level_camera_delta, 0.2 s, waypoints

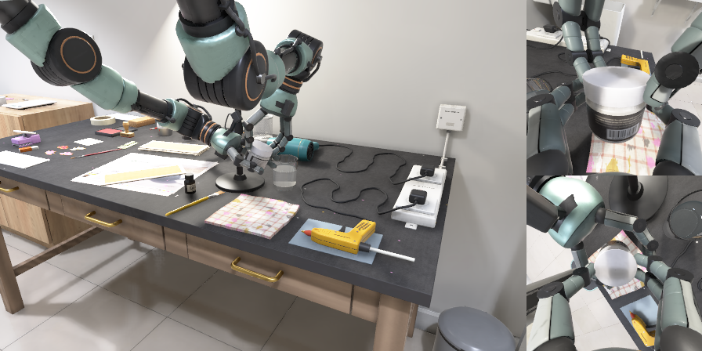R -6 250 840, -38 92 8, 83 30 46, 49, tips 0 -33 145, 12 34 146, -12 34 146. L 4 296 834, 84 38 -38, -38 -8 -92, 76, tips 0 47 145, 12 -46 146, -12 -46 146. Camera 406, 0 36 93, 100 0 0

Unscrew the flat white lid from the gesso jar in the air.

R487495505500500500485t500531489i500475494m500475493 L500500500500500500501t500501500i500500500m500500500
